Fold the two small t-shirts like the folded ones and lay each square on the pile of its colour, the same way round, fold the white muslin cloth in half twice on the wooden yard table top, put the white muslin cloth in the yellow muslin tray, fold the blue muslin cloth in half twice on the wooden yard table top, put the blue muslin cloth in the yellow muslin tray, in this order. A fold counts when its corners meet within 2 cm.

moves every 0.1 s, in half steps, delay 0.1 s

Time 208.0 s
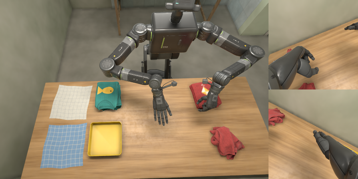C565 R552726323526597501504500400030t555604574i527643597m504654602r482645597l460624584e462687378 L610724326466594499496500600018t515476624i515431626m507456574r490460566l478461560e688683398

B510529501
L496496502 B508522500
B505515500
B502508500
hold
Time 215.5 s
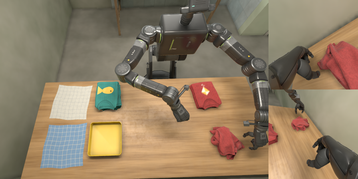C565 R575719312514598510560500420033t515514625i515579625m506544574r490541566l479539560e487684368 L684746273500600493485507599038t515489624i515417626m506456574r490460566l478461560e687690379

L499534494
L499528496
L498528498
L498524498
L496522499
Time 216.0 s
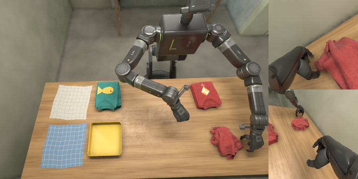C565 R575719312514598510560500420033t515514625i515579625m506544574r490541566l479539560e487684368 L684755271501600493483507598038t515489624i515417626m506456574r490460566l478461560e682695376

L496518501
L496516501
L496510499
L498510502
L498506502
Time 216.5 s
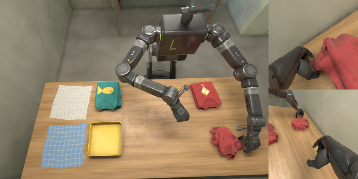C565 R575719312514598510560500420033t515514625i515579625m506544574r490541566l479539560e487684368 L684761270501600493483507598038t515489624i515417626m506456574r490460566l478461560e679698375

L496504501
L496502501
L497502504
L497500504
hold
